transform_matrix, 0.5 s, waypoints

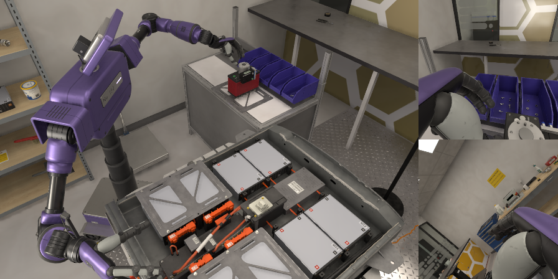R 641 -835 456, 85 53 -5, 53 -84 7, 168, tips 26 -19 216, 37 182 218, 7 183 219, -22 184 213, -49 181 180. L 739 849 260, 56 -6 -83, -24 -97 -10, 70, tips 26 -34 217, 42 -130 219, 11 -130 219, -17 -70 115, -37 -69 104. Camera 979 -1304 1451, -17 71 -68, 98 19 -4
right matrix: 0.002 0.531 0.848 0.641 0.088 -0.844 0.529 -0.835 0.996 0.073 -0.049 0.456; gripper: 0.168; thumb: 0.026 -0.019 0.216; index: 0.037 0.182 0.218; middle: 0.007 0.183 0.219; ring: -0.022 0.184 0.213; little: -0.049 0.181 0.180
left matrix: 0.794 -0.239 0.559 0.739 -0.252 -0.966 -0.056 0.849 0.553 -0.096 -0.827 0.260; gripper: 0.070; thumb: 0.026 -0.034 0.217; index: 0.042 -0.130 0.219; middle: 0.011 -0.130 0.219; ring: -0.017 -0.070 0.115; little: -0.037 -0.069 0.104

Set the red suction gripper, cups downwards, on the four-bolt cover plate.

right matrix: 0.003 0.531 0.847 0.642 0.088 -0.844 0.529 -0.835 0.996 0.073 -0.050 0.456; thumb: 0.026 -0.018 0.216
left matrix: 0.767 -0.204 0.608 0.744 -0.161 -0.979 -0.126 0.783 0.621 -0.001 -0.784 0.237; index: 0.042 -0.130 0.220; middle: 0.011 -0.130 0.220; little: -0.037 -0.069 0.105
